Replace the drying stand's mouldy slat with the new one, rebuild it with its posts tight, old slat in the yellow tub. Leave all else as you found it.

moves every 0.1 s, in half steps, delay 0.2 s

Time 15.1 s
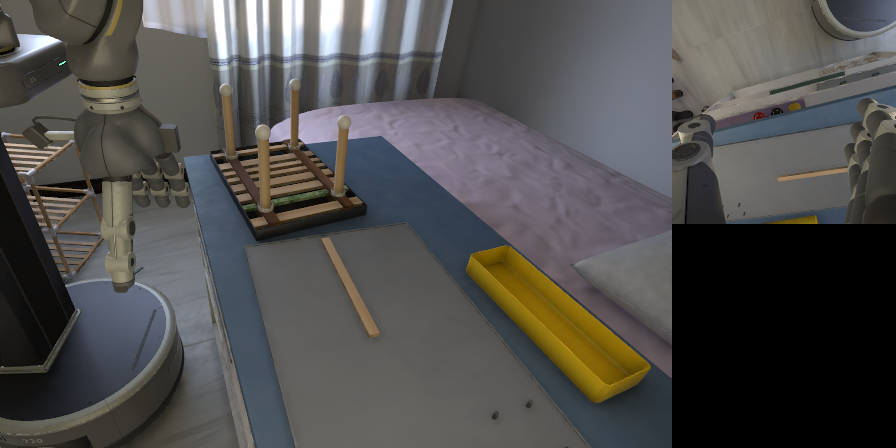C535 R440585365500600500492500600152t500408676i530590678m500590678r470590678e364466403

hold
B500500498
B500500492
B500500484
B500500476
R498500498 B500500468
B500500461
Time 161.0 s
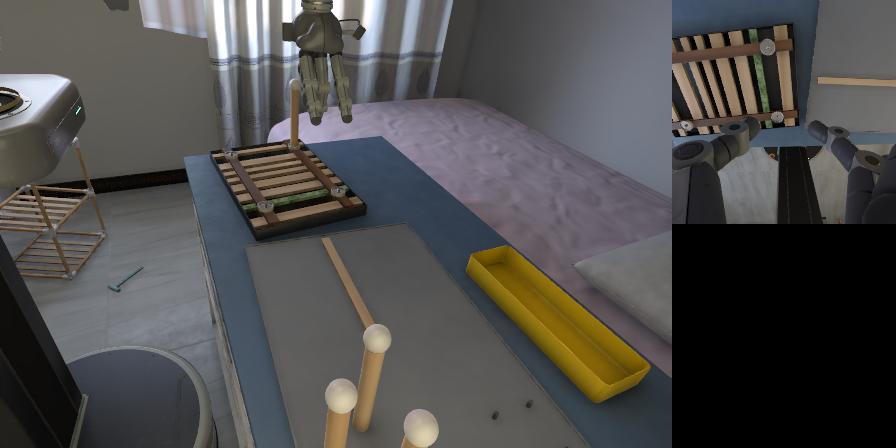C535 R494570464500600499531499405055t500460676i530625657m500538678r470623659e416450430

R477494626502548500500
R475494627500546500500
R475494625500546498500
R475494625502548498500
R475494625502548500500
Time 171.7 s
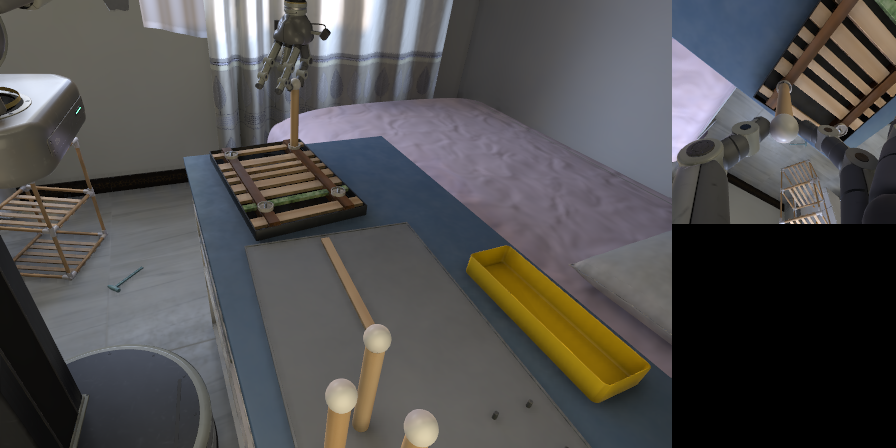C535 R477584548500600500452500412030t500473676i530622659m500526678r470624657e414496475

R500500500500416500500t500513496i500494505m500483494r500493506
R500498500500398500500t500512496i500493506m500484495r500492506
R500498500500398500500t500512496i500494504r500492506
R500498498500398500500i500495503r500492506
R500498498500396500500i500495503m500483494r500492505
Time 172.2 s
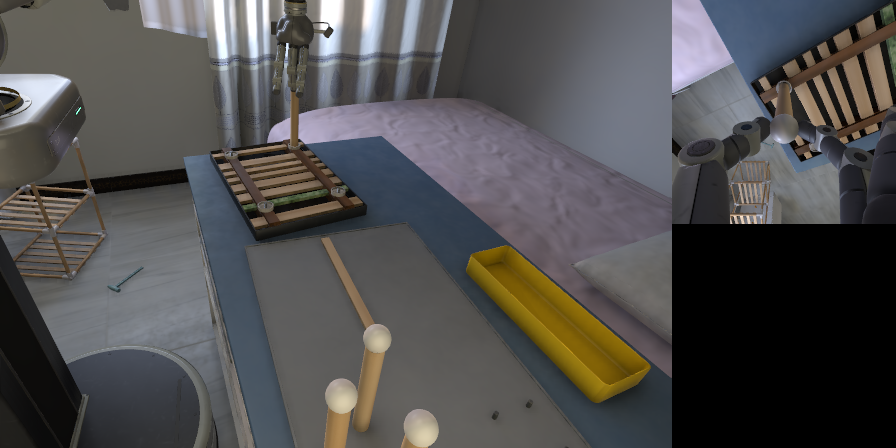C535 R477584548500600500493500400027t500474676i530615665m500524677r470619662e416495473

R500498500500396500500i500492505r500492505
R500498500500398500500i500492505r500492505
R500498500500398500500r500492505
R498498500500396500500i500496502r500492504
R498498500500396500500
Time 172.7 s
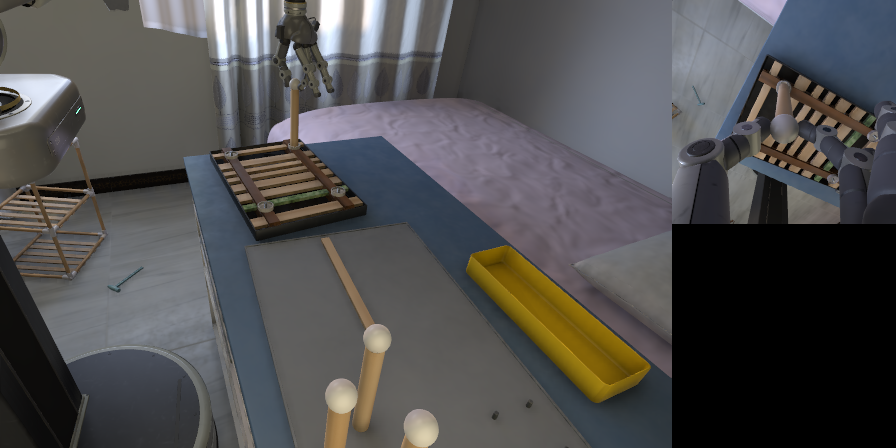C535 R477584548500600500579500439027t500474675i530606671m500524678r470606670e419494471

R500498500500398502500i500498501r500496502
R498498500500398502500i500498501r500496501
R498498500500396500500
R498498500500396500500
R498498500500398500500
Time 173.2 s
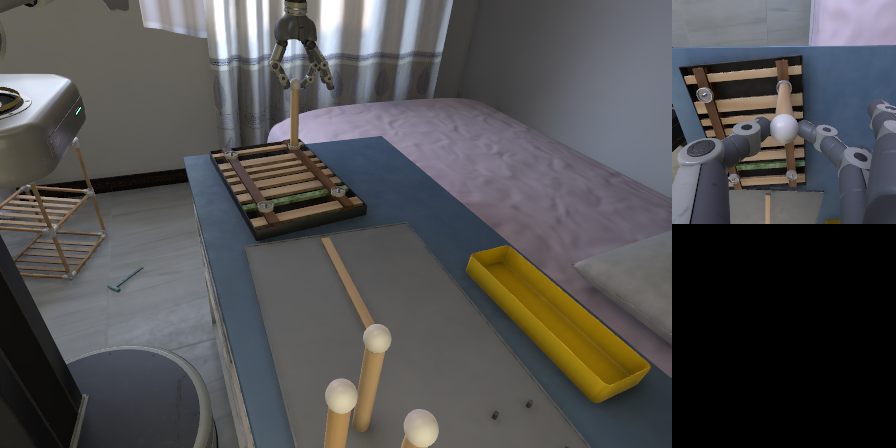C535 R477584548500600500591500542027t500474675i530600675m500524677r470596676e423493468

R498498500500398500500
R498498500500398500500
R498498500498400500500
R498498500498402500500
R498498500500402500500
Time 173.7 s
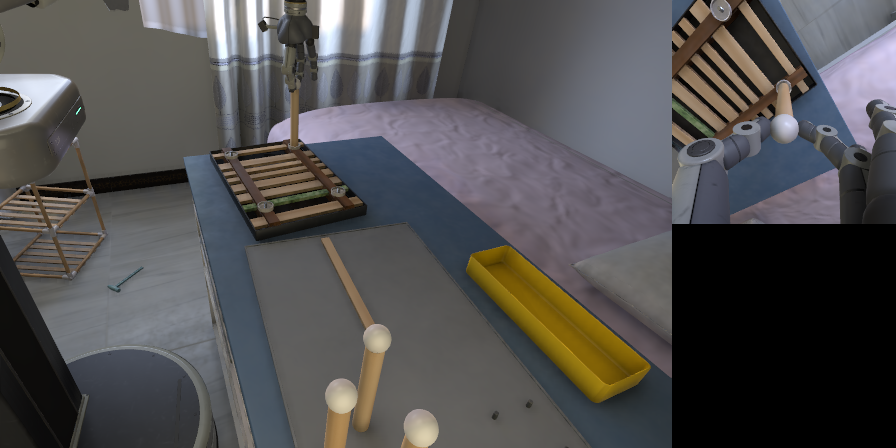C535 R477584548500600500514499599027t500474675i530599675m500524677r470594676e427493466

R498498498500402500500
R498498498500402500500
R498498500498402500500e516508490
R496498498498402500500e528514487
R498498498500400502500e536520479
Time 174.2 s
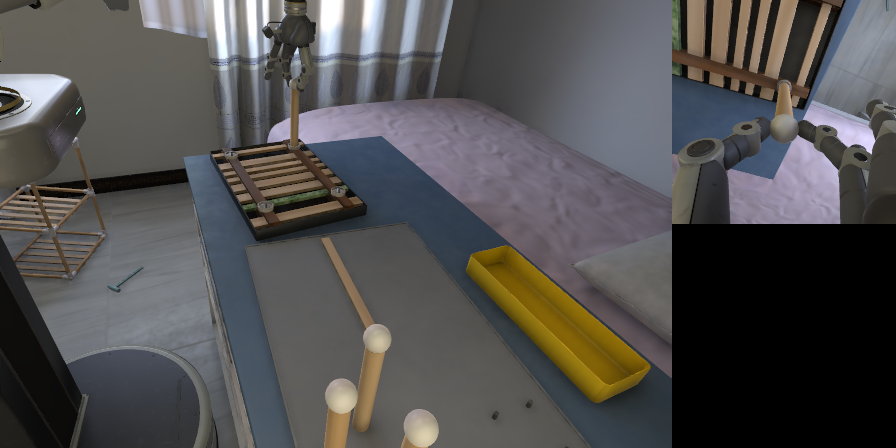C535 R477584548500600500435500576027t500474675i530599675m500524677r470594676e430493464

R498498498500398502500e541526477
R498498498500414500500e534524481
R498498498500456500500
R498498498500488500500
hold
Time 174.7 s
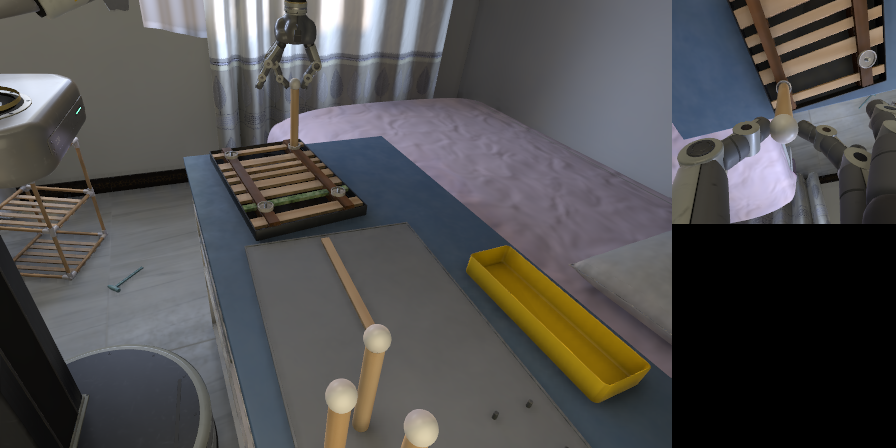C535 R477584548500600500401500485027t500474676i530599675m500524677r470594676e439499459

hold
Rt500507498i500499500m500490497
Rt500501500i500499500m500498500
Rt500499500i500501500m500501500
R498498498500508500500t500498500i500501500m500502500
R498500498500544500500t500497500m500504500e488488510
R500500498500584500500t500496500i500504497m500505500r500506498e468476521
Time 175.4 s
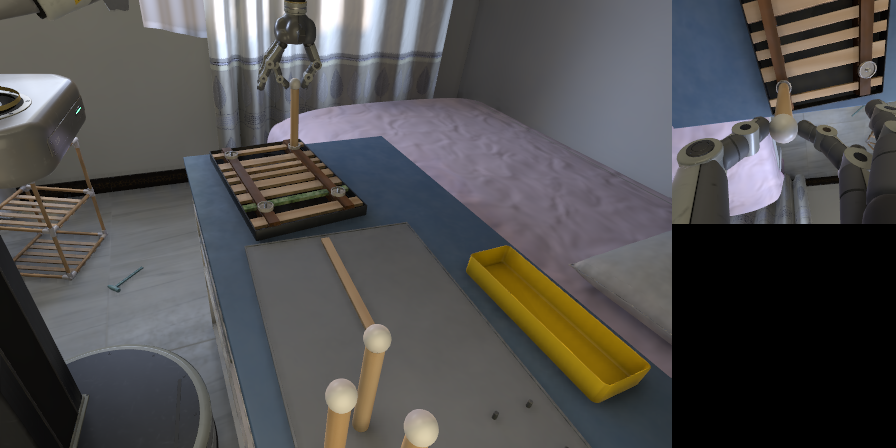C535 R477584548500600500402500479029t500472676i530598675m500524678r470594676e439499458

R500498500500602500500t500496499i500514492r500518491e457476527
R500498500500602500500i500516490m500503500r500517490e455480527
R502498500500600498500t500499500i500517488r500516490
R502498500500600498500i500510491r500513491
R500500498500600500500i500510492r500511492
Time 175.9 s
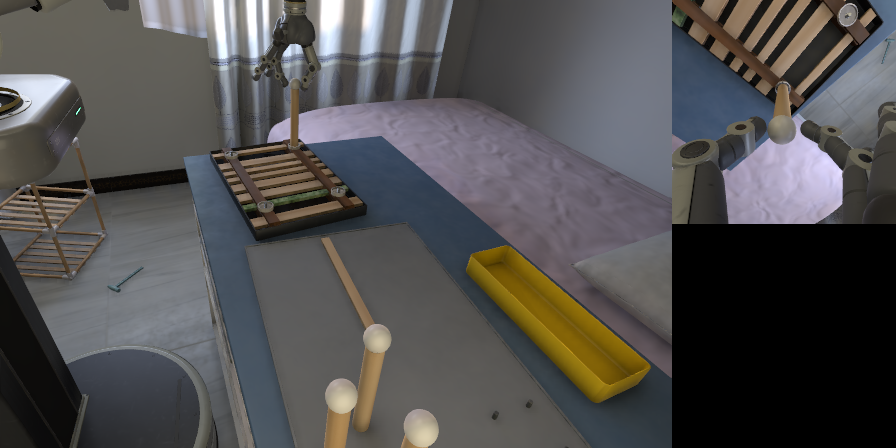C535 R477584548500600500414500550040t500467676i530612667m500530678r470608669e431494463

R502500498500598500500i500505496r500507494
R500500500500596500500i500505496
R498500500500598500500i500504496r500502498
R500500498500600500500
R500500498502600500500i500503497
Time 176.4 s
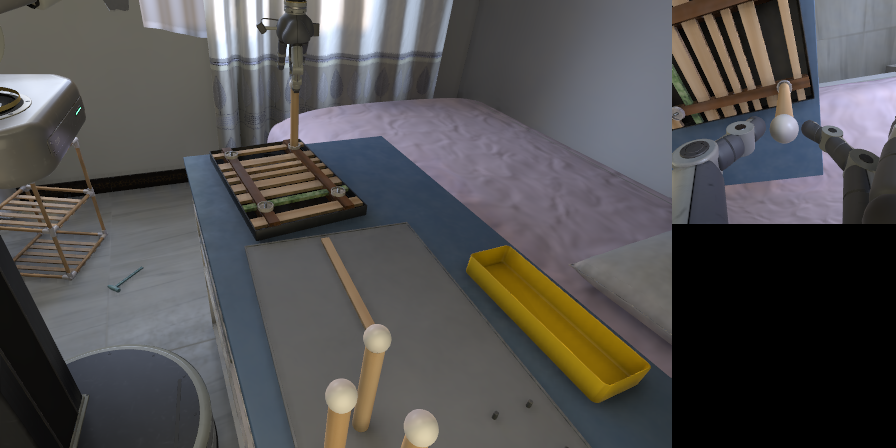C535 R477583548500600500481500598041t500467676i530621660m500531678r470623659e427494466

R500500500502602500500i500505496
R500498500500602500500
R500500500500602500500i500503497
R500500500500602500500
R500500500500602500500
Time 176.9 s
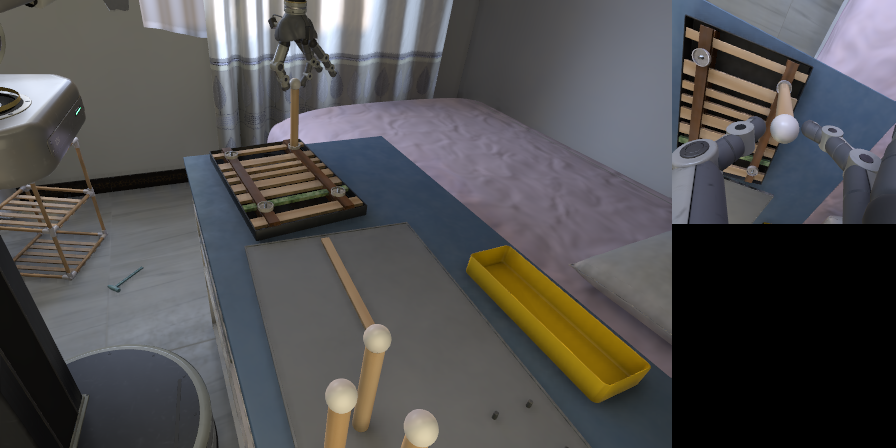C535 R477583548500600500577500563041t500467676i530624657m500531678r470624657e424493468

R498500500500604500500
R500500500500604500500
R500498500500602500500
R500500498500602500500
R500500500500602498500
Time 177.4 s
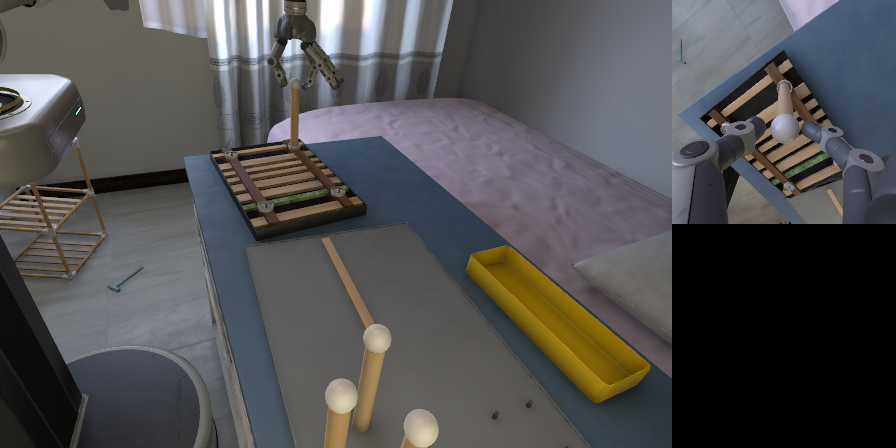C535 R477584548500600500595500470041t500467676i530625656m500531678r470624657e420494470

R500500500500602498500
R500498500500602500500
R500500498500602500500
R500500500500602500500
R498500500500604500500
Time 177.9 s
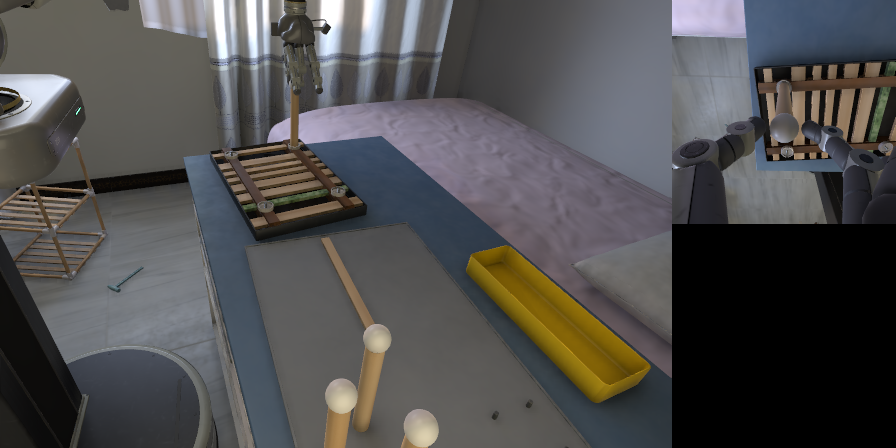C535 R477584548500600500536500407041t500467676i530625656m500531678r470624657e416495473

R500500500500584498500
R500500498500540498500
R500498498500510500500
hold
hold
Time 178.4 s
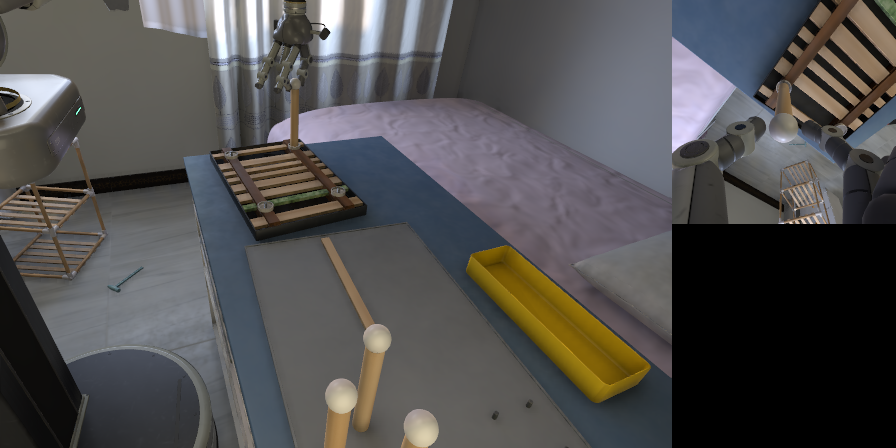C535 R477584548500600500452500412041t500467676i530625656m500531678r470624657e413496475

R502502500500498500500t500505500m500495500
hold
R502500500500498500500t500505500m500495500
Rt500505500m500495500
Rt500505500m500495500
